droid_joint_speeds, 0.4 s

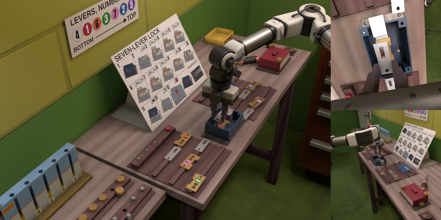R joints 41 99 -93 115 -84 83 -23, 669 129 60, 0 0 -100, -99 -11 0, 25. Torso joints 660. Base. Camera 107 1068 882, 52 -61 -59, -78 -63 -4

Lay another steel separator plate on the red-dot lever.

[-0.01, -0.03, -0.07, 0.01, -0.07, -0.04, 0.02, 1.00, 0.000, 0.000, 0.000, 0.000]
